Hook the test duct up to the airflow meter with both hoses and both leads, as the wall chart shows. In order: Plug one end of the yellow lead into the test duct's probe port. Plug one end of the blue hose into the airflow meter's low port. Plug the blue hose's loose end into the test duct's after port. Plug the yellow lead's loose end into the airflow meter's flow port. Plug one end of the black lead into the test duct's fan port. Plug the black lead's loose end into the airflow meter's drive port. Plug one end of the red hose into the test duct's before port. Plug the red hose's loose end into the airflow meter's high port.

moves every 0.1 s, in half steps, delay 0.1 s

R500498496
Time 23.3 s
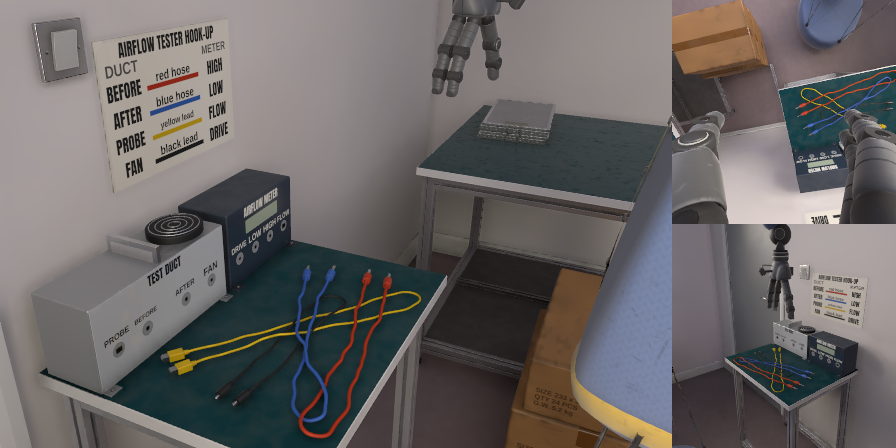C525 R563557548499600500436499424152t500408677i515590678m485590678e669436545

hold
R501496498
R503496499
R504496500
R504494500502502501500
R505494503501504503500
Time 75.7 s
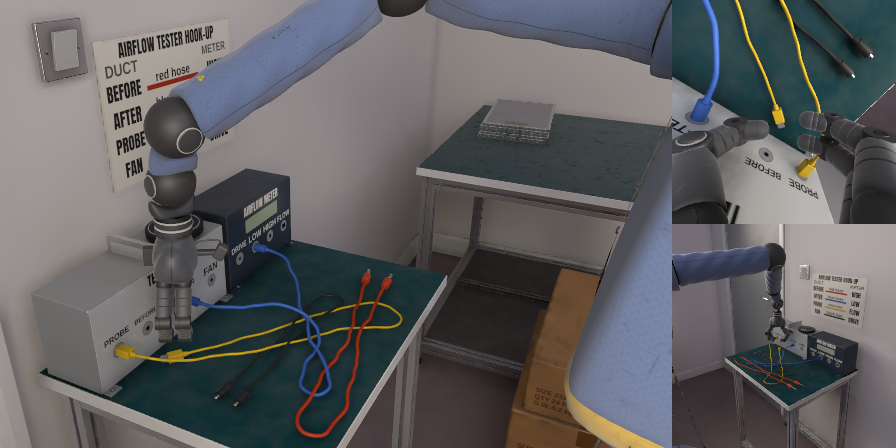C525 R434651475496600497514497401034t500471658i515527660m485528660e526512517

hold
hold
R501498498
hold
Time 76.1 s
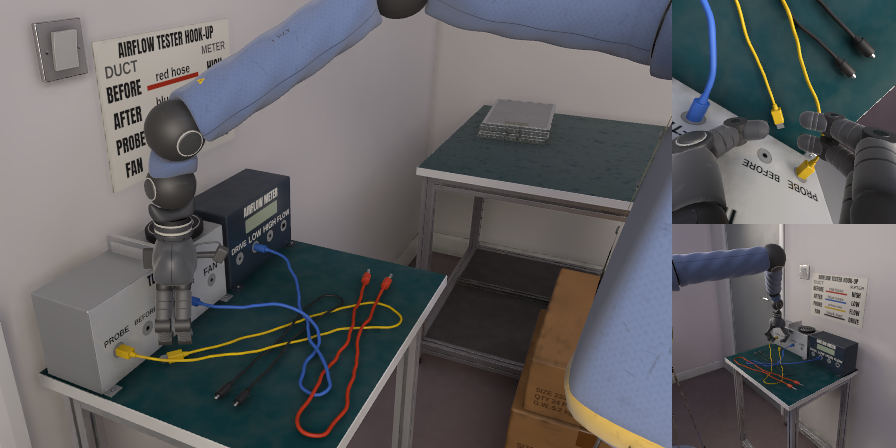C525 R434652475495600496515497401034t500471658i515527660m485528660e526512517

R501500498
hold
hold
hold
R502512501
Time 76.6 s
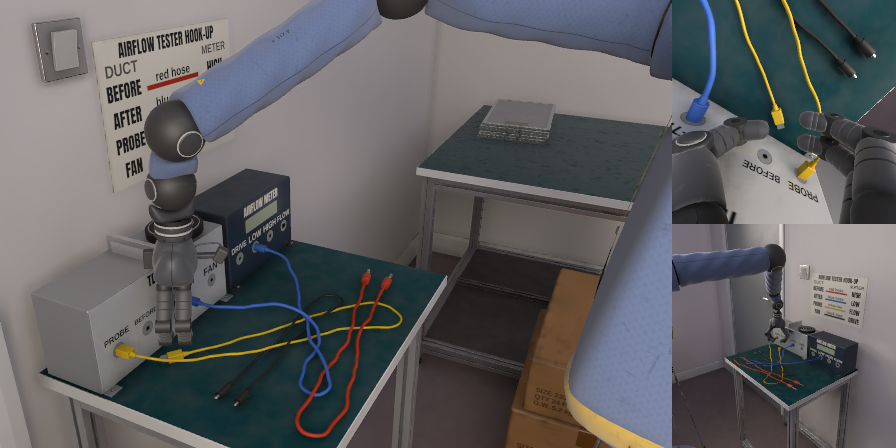C525 R434652475495600496515497401034t500471658i515527660m485528660e526513517

R501528503e494524495
R500544504500502500500e491532491
R500554504
R501550503
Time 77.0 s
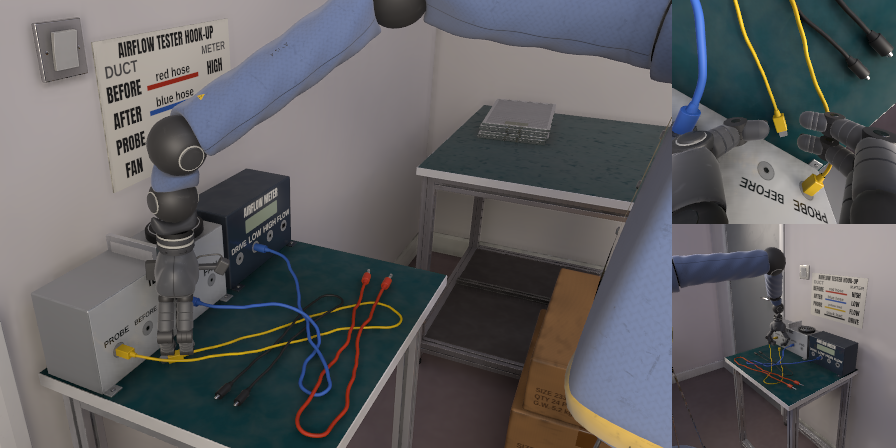C525 R434660476496600496514497401034t500471658i515527660m485528660e525516516

R503538499
R502528496
R501520498
R501510498
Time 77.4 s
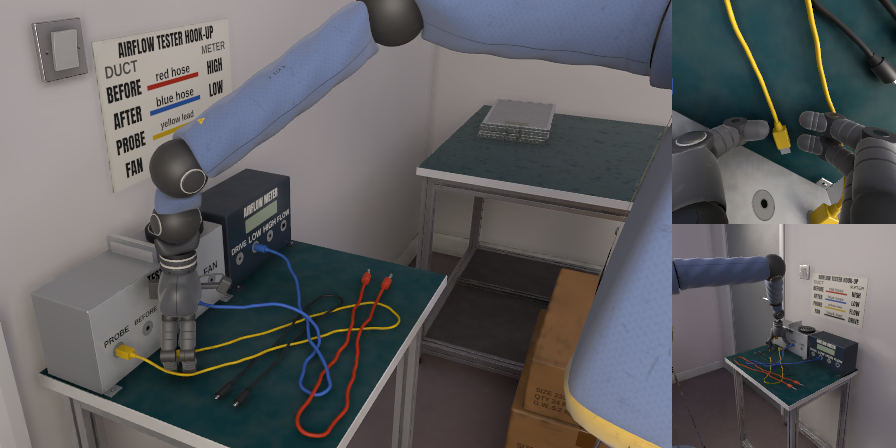C525 R434668477496600496514497401034t500471658i515527660m485528660e524523516

Rm500499501
Rt500500501
Ri500499500m500499500
Rt500503499i500497499m500497498
R502500496t500507497i500493498m500494497
R502498496t500512495i500490496m500490496
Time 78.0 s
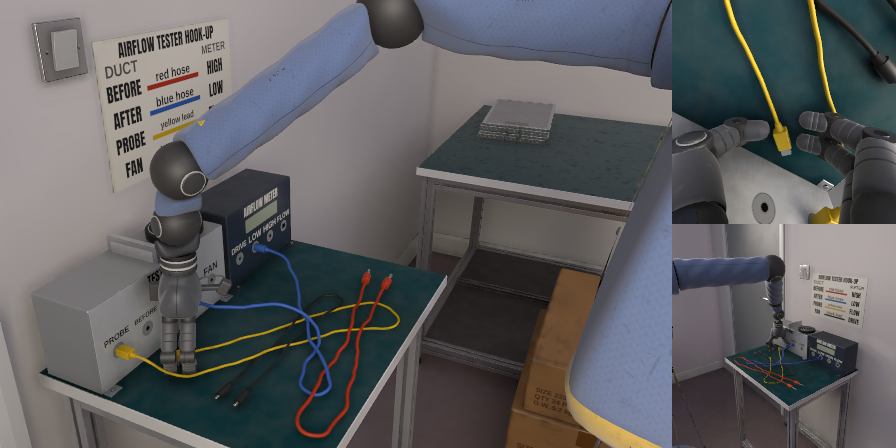C525 R434668477495600496514497401033t500471658i515527660m485527660e524524515

R501496498t500512496i500490497m500490497
Rt500509497i500492497m500492497
R501496498t500503500i500496500m500496500
Rt500500502i500500502m500498501
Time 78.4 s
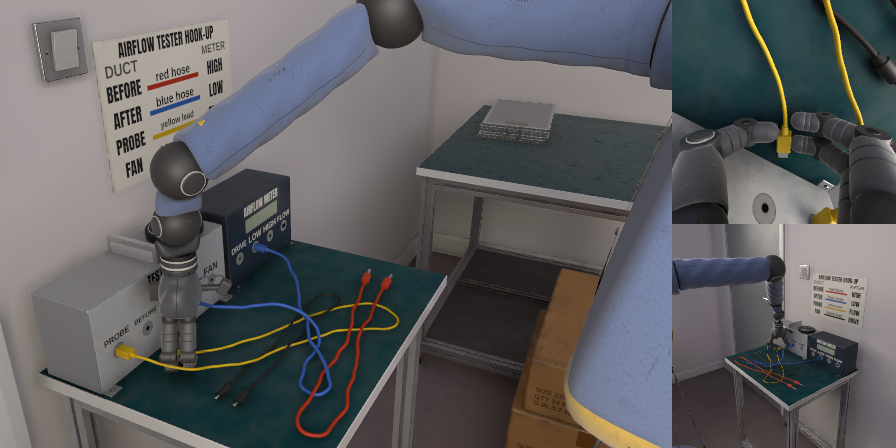C525 R434668477495600496514497401012t500483654i515516656m485518657e524524516

Ri500501503m500497501
R501498498t500502501i500499502m500496500
Ri500498500m500495499
Rt500504499i500497500m500495499
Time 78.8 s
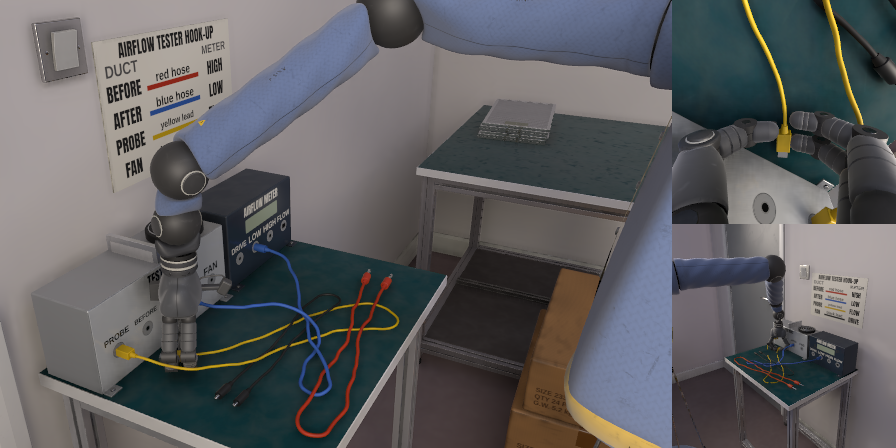C525 R434668477495600496514497401012t500482656i515516658m485518659e524524516

Rt500504499i500497500m500494499
hold
Rt500504499m500494498
Rt500505499i500498500m500493498
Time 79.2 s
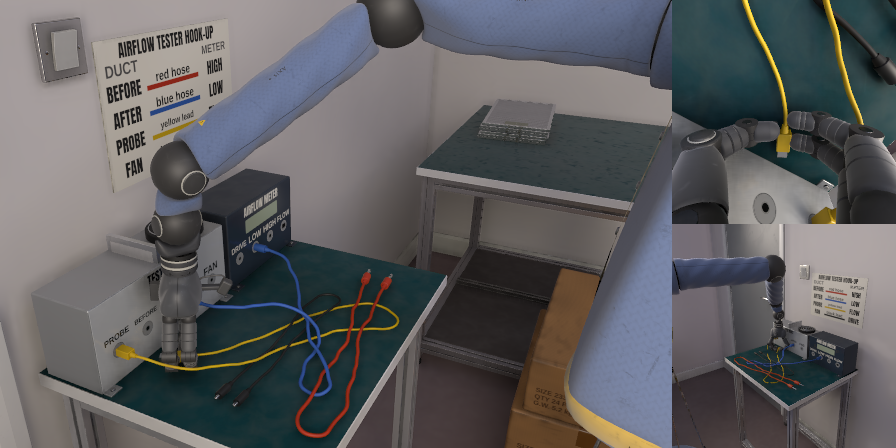C525 R434668477495600496514497401009t500483657i515512659m485518660e524524516

Ri500498499
Rt500505498
Rt500506497i500497498m500491496
Rt500508496i500495498m500490496
R501496498t500510495i500494497m500489495
R504486497t500511494i500493496m500488494
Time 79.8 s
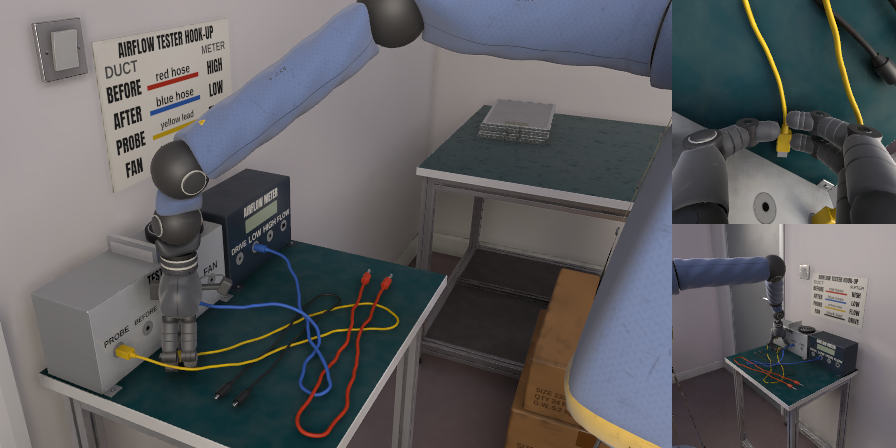C525 R434668477495600496514497401008t500484657i515511658m485517660e524524516

R507470499t500511495i500494497m500488495
R513444502500504500500t500507497i500497499m500490496e510462512
R520420505500508500500t500505498i500499500m500492497
R529408519500510500500t500506497i500498499m500491496
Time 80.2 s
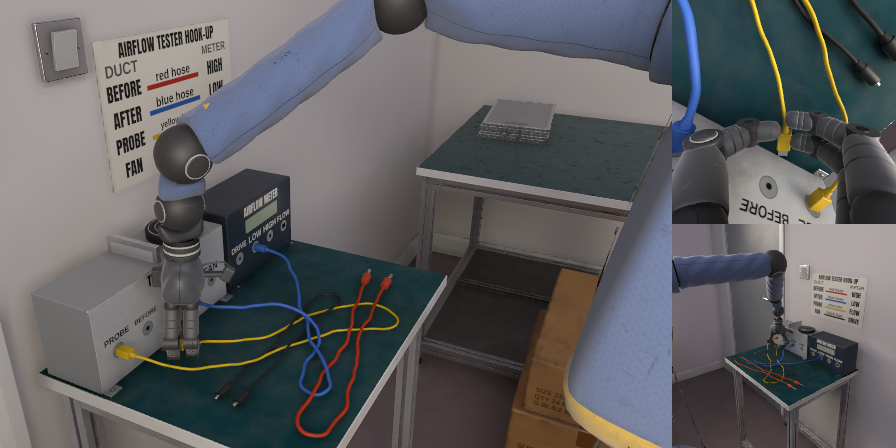C525 R436659478495600497512497401007t500485658i515510658m485518661e526518518

R537412534500512500500t500508496i500497498m500490496
R543430557501512498500t500509495i500495497m500488495
R548454575499512497500t500510494i500494497m500487494e553468555
R548476588499512497500t500512493i500493496m500486493e555480556
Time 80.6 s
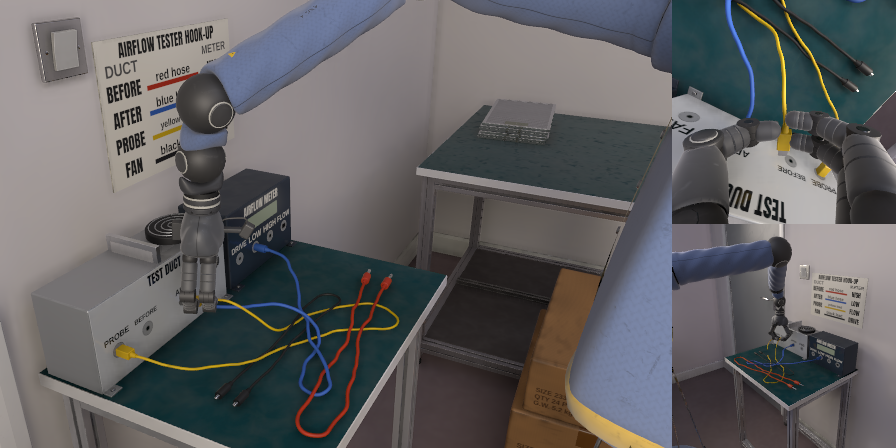C525 R443644485494600498504498400007t500485658i515511658m485518661e536506528

R548490593499512497500t500511494i500494497m500487494e555494556
R549496591501512498500t500508496i500497499m500490496e556500554
R548498593500512500500t500506497i500499499m500491496e557502552
R549498591501512498500e557500548
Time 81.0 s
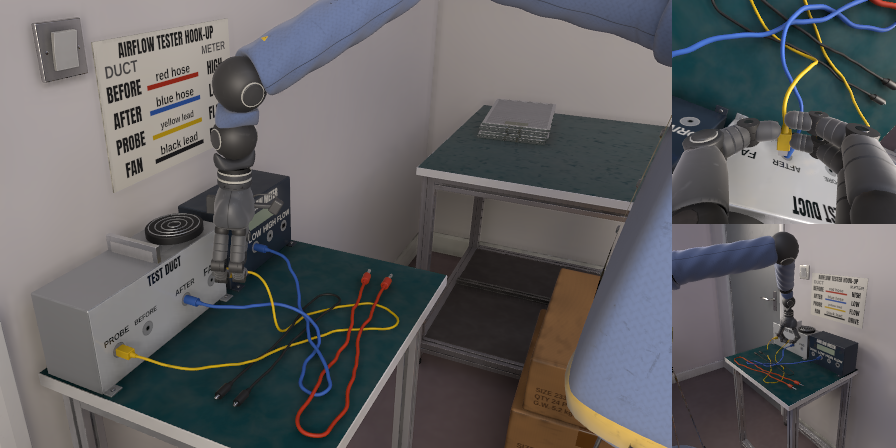C525 R454641505495600497495497400006t500485658i515510658m485518661e549502541

R548498593501512498500i500498499m500491496e556504545
R548498593501512498500e555506542
R548498593500512500500e556504541
R549498591500512500500e555504538
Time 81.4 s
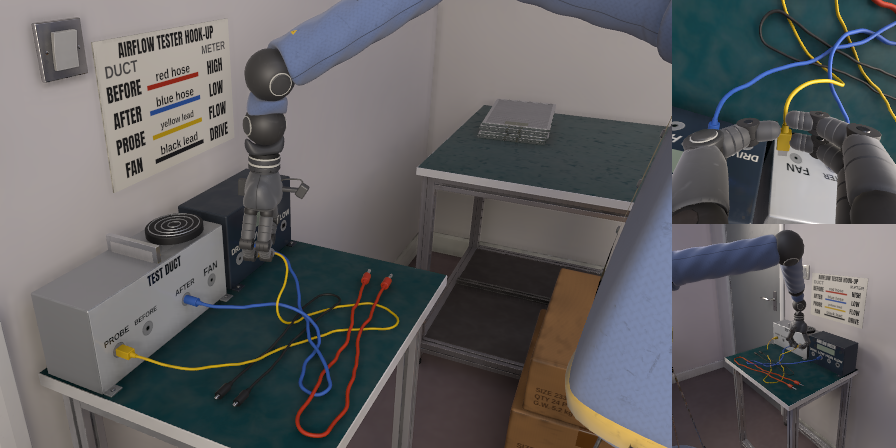C525 R466641529495600498484497401007t500484658i515511659m485518661e562502552

R549498591501512498500e553500533
R546496592503512499500e559520538
R546496592502512501500e564538542
R548498593500512500500e560530536
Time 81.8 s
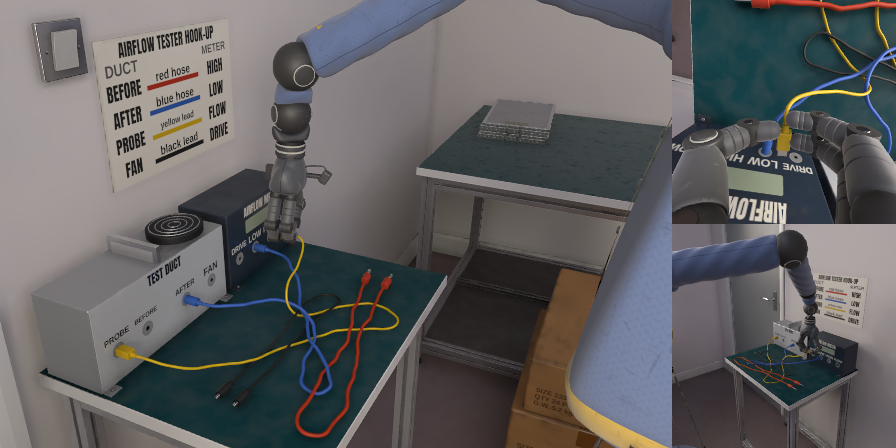C525 R476641550495600498475497403007t500484658i515511659m485518661e576503560

R548502593501512498500e546516525
R538510590503510499500e534512517
R528522587502510501500e521524512
R509542573500510500500e496544505
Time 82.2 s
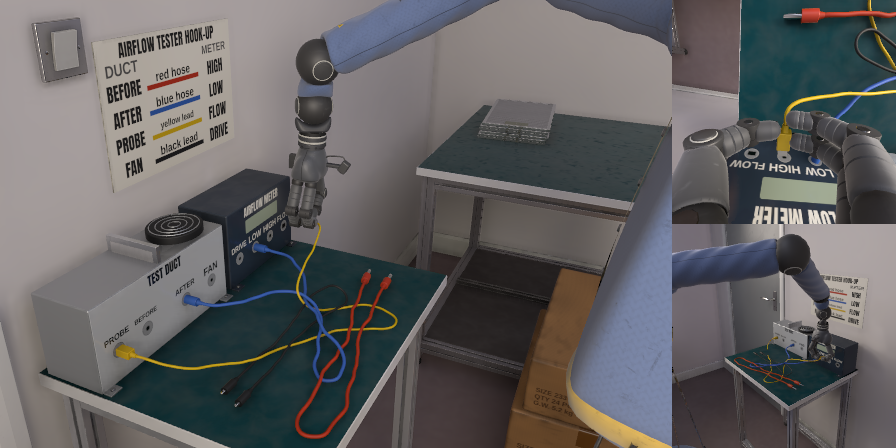C525 R486643570494600499467497406007t500484658i515511659m485518661e588506567

R491554556501510498500e471552495
R483548530503506499500i500496498m500490496e469546491
R487530514t500508495i500495497m500489495e486542497
R495510502t500510495i500494497m500488495e494528499
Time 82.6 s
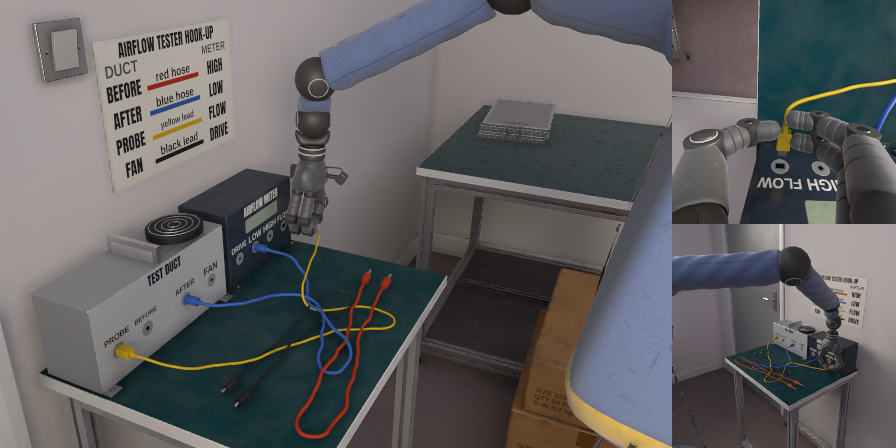C525 R484654582495600499462497408007t500484658i515511659m485517661e585515567

Rt500509495i500495497m500489495e497514501
R501496498t500507497i500497499m500490496
Rt500506497m500491496
hold
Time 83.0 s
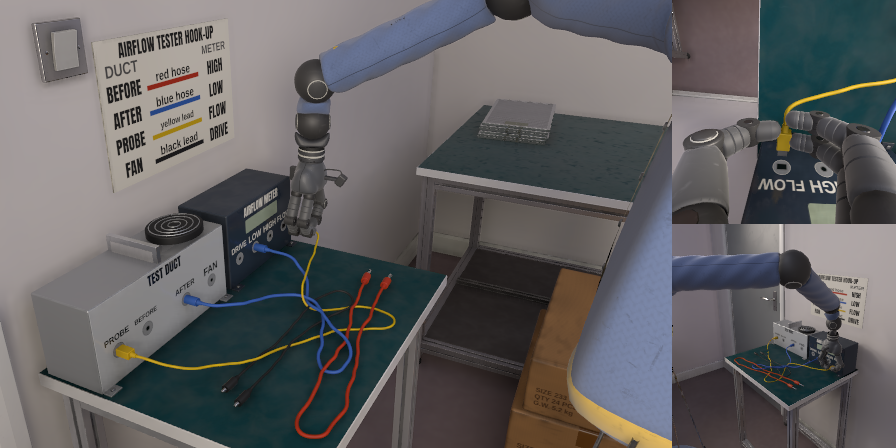C525 R484655582495600499462497408007t500484659i515511659m485517661e585518567

R499496497
R496496498
R493494501
R487494505
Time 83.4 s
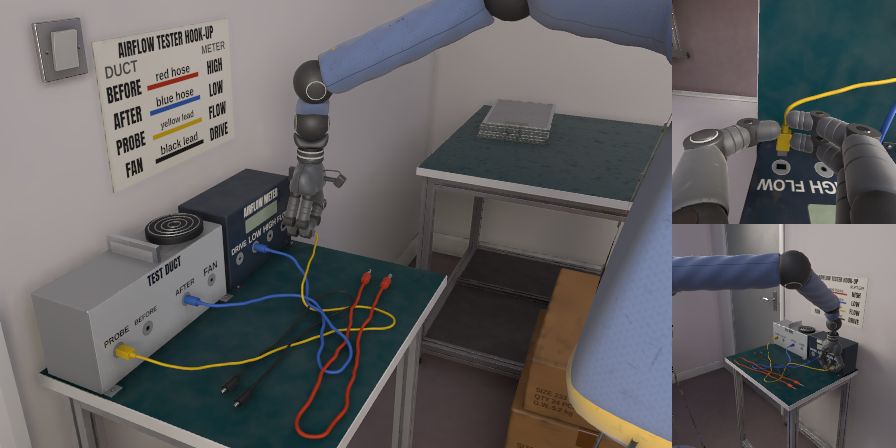C525 R483655582495600499462497408007t500484659i515511659m485517662e585518567

R481496506
R481496506501498503500
R484496506
R488496503
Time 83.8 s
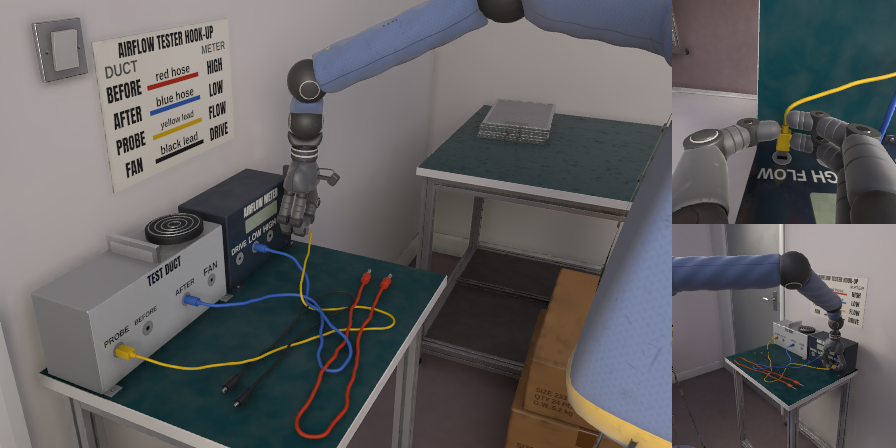C525 R479655584494600499462497407007t500484659i515511659m485517662e582519565

R488496501500500500500
R490496502t500507496i500496498m500490496
Rt500508495i500495497m500489495
Rt500510494i500494496m500488494
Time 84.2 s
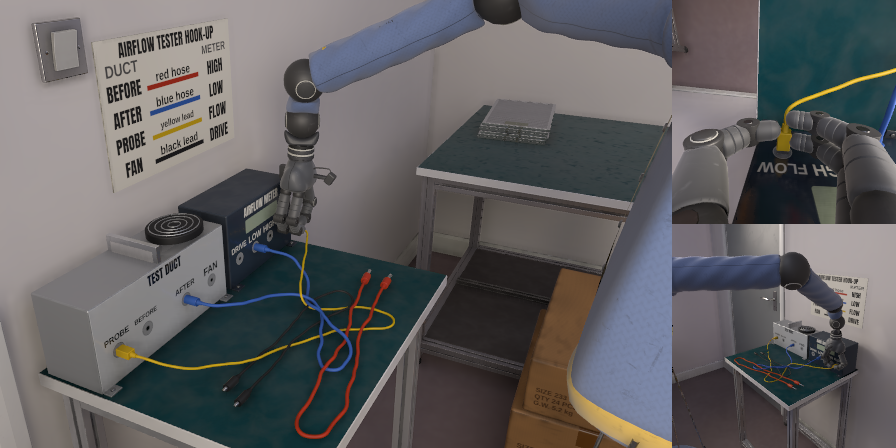C525 R478655585494600499463497407007t500484659i515511659m485518661e580519564

Rt500511494i500493496m500487494
Rt500512493i500492496m500486493
R496498500t500513492i500491495m500485492
R492498503
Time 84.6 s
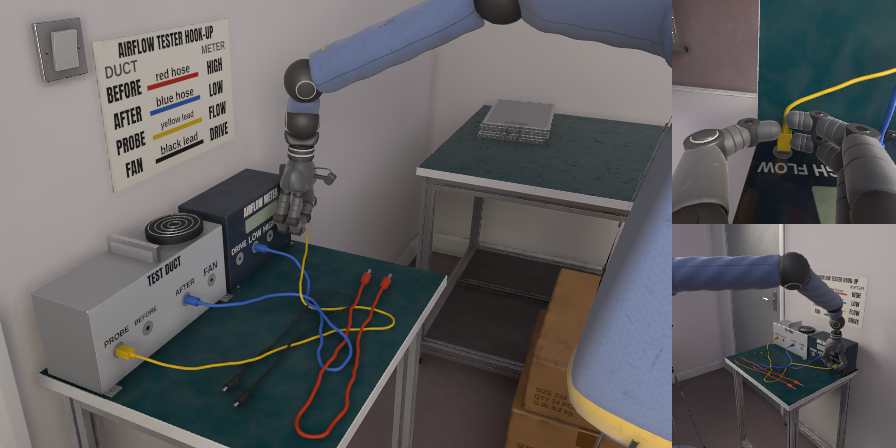C525 R477655585494600499463497407006t500485658i515510659m485517661e580519565

R488498505m500485493
R484496506
R483498507
R485498508
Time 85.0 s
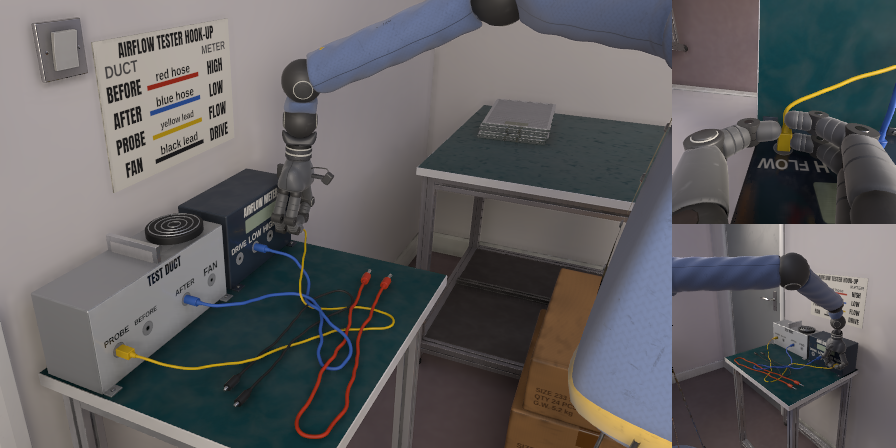C525 R476655585494600499463497407006t500485658i515510659m485518661e578520564

R485498508
R485498508
hold
hold
R494496504
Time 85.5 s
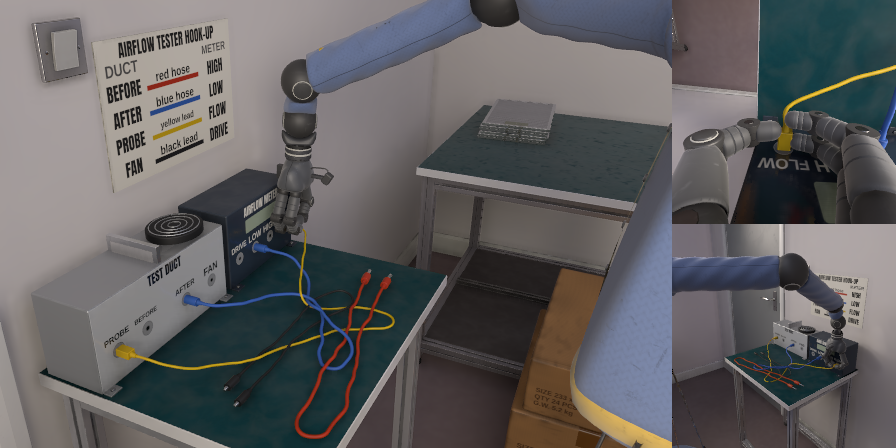C525 R476655585493600499463497407006t500485658i515510658m485518661e577521563

R498498499t500508495i500497498m500489495
R501498498t500498498i500506500m500498497
Rt500491501i500513502m500505499
R499494497t500489502i500513502m500507500
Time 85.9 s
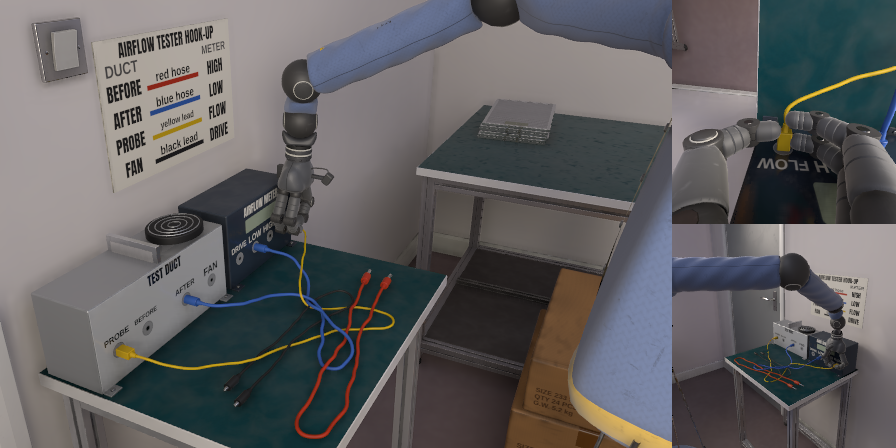C525 R476655585493600499463497407008t500484657i515512658m485518661e578520564

R502490496t500490502i500512502m500507500
R504478495t500496501i500505501m500504500
R508470488t500499500i500501500m500501500
R515466465500490500500e510474503
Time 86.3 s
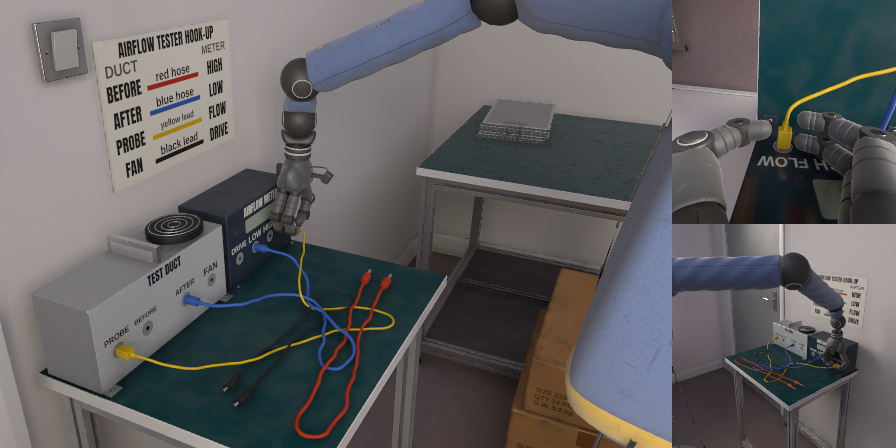C525 R476654585494600499463497407028t500474659i515525660m485524660e579519564

R521470439500480500500t500501500m500499500
R512476417500472500500
R497488405498466499500
R487496400499464497500
